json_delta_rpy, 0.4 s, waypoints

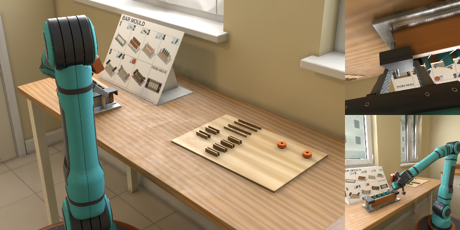R 281 414 858, 75 9 -66, -12 99 0, 51. Camera -245 -1209 1561, 41 80 -43, 88 -47 -3

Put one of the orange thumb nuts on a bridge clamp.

{"arm": {"position": {"x": 0.1, "y": 0.2, "z": 9.7}, "grip": 0.53}}
